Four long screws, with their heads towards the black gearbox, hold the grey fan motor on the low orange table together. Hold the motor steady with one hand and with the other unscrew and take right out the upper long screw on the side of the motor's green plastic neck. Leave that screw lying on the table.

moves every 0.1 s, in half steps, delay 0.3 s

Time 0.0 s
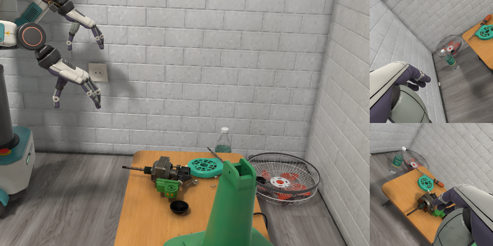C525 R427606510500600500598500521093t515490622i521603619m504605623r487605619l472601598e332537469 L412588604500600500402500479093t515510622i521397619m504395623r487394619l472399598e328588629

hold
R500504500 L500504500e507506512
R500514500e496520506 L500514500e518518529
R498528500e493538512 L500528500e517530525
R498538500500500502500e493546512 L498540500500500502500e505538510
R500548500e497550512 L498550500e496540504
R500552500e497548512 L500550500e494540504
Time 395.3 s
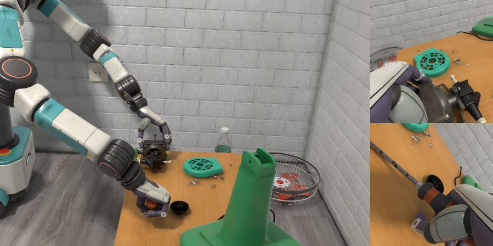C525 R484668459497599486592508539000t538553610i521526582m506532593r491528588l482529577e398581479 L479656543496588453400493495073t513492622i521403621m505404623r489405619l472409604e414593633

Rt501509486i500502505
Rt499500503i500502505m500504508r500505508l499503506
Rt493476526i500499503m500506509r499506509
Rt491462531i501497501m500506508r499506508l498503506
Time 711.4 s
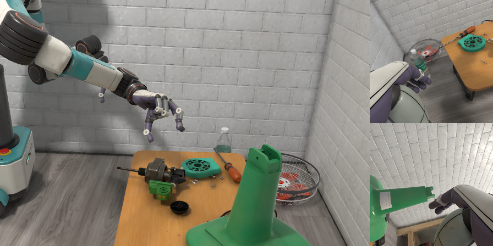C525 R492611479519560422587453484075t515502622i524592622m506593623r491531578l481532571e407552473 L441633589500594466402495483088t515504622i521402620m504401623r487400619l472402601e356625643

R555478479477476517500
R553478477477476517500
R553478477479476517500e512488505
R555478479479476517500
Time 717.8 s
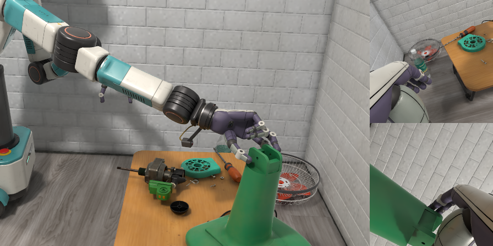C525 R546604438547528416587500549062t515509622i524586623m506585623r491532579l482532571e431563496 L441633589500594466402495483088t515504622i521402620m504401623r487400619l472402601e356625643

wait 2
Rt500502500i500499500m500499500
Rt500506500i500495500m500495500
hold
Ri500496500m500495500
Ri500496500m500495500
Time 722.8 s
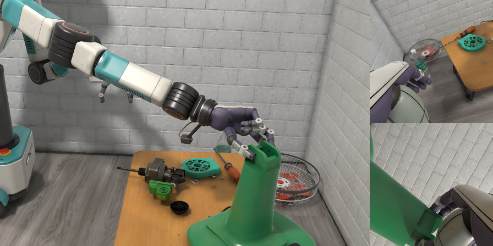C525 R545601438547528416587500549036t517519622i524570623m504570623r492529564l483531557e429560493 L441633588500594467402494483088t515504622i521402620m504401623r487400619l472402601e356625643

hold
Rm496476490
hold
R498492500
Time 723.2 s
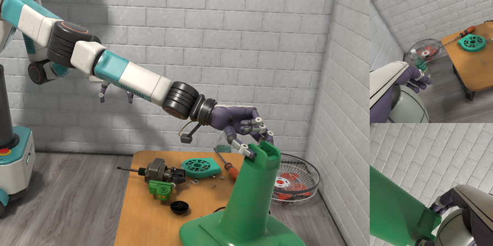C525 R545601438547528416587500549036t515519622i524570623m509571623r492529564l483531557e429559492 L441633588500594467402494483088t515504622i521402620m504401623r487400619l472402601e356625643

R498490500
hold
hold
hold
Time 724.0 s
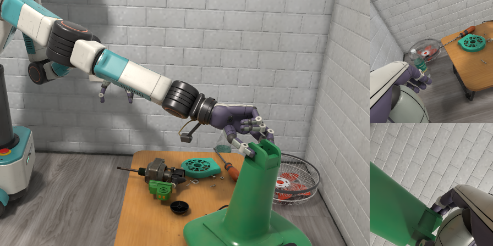C525 R545600438547528416587500549036t516519622i523571623m507571623r492529564l483531557e429559492 L441633588500594467402494483088t515504622i521402620m504401623r487400619l472402601e356625643

hold
hold
hold
hold
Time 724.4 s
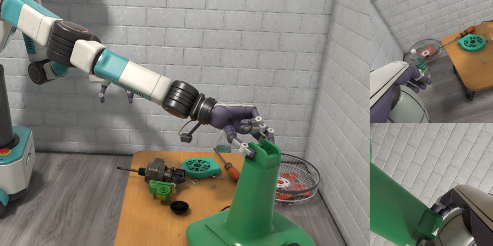C525 R545600438547528416587500549036t515519622i522571623m505570623r492529564l483531557e429559492 L441633588500594467402494483088t515504622i521402620m504401623r487400619l472402601e356625643

hold
R498494500
R496494498500502500500
R492494496
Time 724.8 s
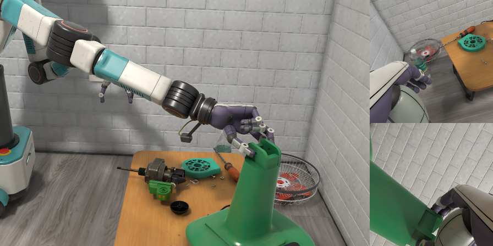C525 R545600438547528416587500549036t515519622i522571623m505570623r492529564l483531557e429559492 L441633588500594467402494483088t515504622i521402620m504401623r487400619l472402601e356625643

R490494493500504498500
R486494491500506498500t502547477i499474492
R485494489498506500500
R481492485498506500500
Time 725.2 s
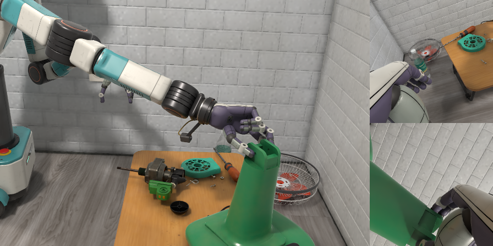C525 R544600438546528416588500548036t516519622i522571623m505570623r492529564l483531557e429558491 L441633589500594467402494483088t515504622i521402620m504401623r487400619l472402601e356625643

R481494487500506500500
R481494487500508500500
R481494487500508500500
R481494487500506500500
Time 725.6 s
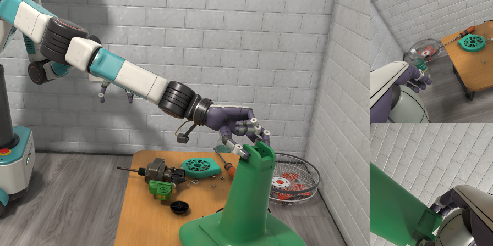C525 R541600435543527414590500544036t515519622i524570623m505571623r492529564l483531557e426557488 L441633588500594467402494483088t515504622i521402620m504401623r487400619l472402601e356625643

R481494487500506500500
R481494487500508500500
R481494487498508500500
R483494487498506500500
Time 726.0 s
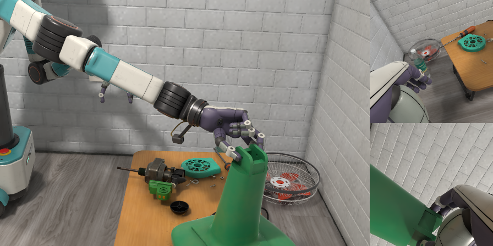C525 R537600432538528412592500539036t514519622i524570623m505571624r492529564l483531557e424555485 L441633588500594467402494483088t515504622i521402620m504401623r487400619l472402601e356625643

R485496489500506502500
R486496491
R488496493500504500500
R492500498
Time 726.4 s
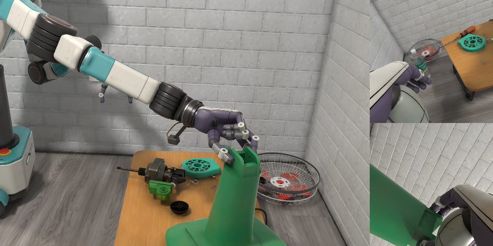C525 R532600428532527409594500534036t514519622i524570623m505571624r492529564l483531557e421554483 L441633588500594467402494483088t515504622i521402620m504401623r487400619l472402601e356625643

R496502500
R498500500
R500500500
R500500500
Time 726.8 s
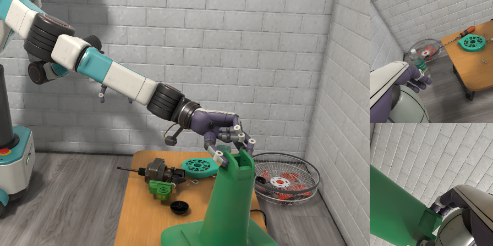C525 R530601427530528409595500531036t514519622i524570623m505571624r492529564l483531557e420554482 L441633588500594467402494483088t515504622i521402620m504401623r487400619l472402601e356625643

R498500502
R498498502
R498498500
hold
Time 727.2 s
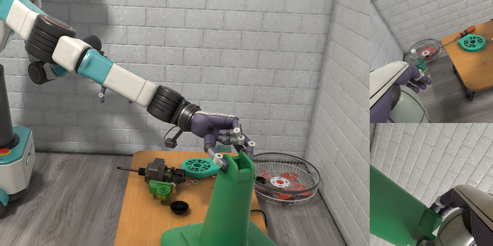C525 R531603427530528409595500531036t514519622i524570623m505571623r492529564l483531557e421555483 L441633588500594467402494483088t515504622i521402620m504401623r487400619l472402601e356625643

hold
hold
R500496500
hold
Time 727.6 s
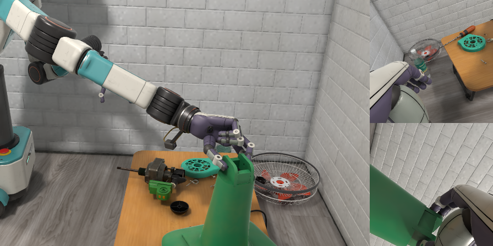C525 R530603427530528409595500531036t514519622i524570623m505571623r492529564l483531557e421555483 L441633588500594467402494483088t515504622i521402620m504401623r487400619l472402601e356625643

hold
R498496502
Rt504547477i496474492
hold
hold
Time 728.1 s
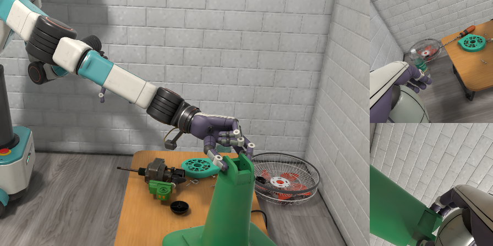C525 R530603427530528409595500531036t514519622i524570623m505571623r492529564l483531557e421556483 L441633588500594467402494483088t515504622i521402620m504401623r487400619l472402601e356625643

hold
hold
hold
hold
hold
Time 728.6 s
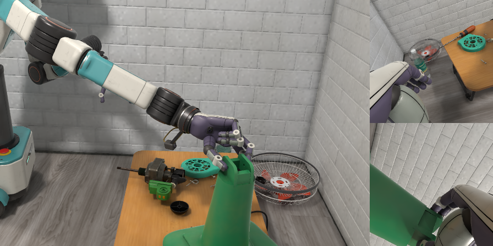C525 R530604427530528409595501531036t514519622i522571623m505571623r492529564l483531557e421555483 L441633588500594467402494483088t515504622i521402620m504401623r487400619l472402601e356625643

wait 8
Rt502539484i498479494m501478491
R500496500t500516497i499492499m501492498
Rt500499500i500501500m499500500r500500499
Rm499501500r500500499
Ri500501500m499501500r499500500
Rt499500500i500501500m500501500r499500500
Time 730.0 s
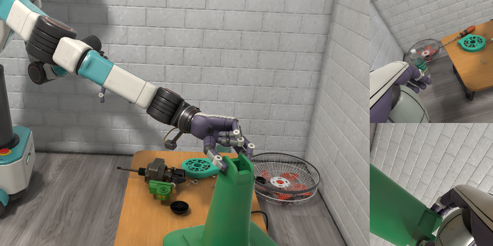C525 R530603427530528409595500531038t515518623i522571623m506571624r492529564l483531557e421556483 L441633589500594466402494483088t515504622i521402620m504401623r487400619l472402601e356625643

Rt499499500i500502500m499502500r500500499
Rt499496499i500507500m500506499r500500503l500500502
R498498500t500495499i500510500m501510499l500499506
Rt500495500i501510500r499501509l500501507
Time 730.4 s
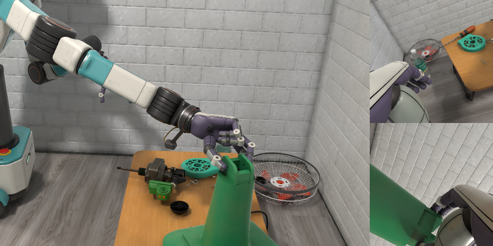C525 R530603427530528409595500531042t515516622i523573623m505573624r492529564l483531557e421555483 L441633589500594466402494483088t515504622i521402620m504401623r487400619l472402601e356625643

Rt500498500i501505500r499501506l500500507
Ri501501500m501501500l500502508
Ri500499500r500501503
Ri500499500r500501503l500502505
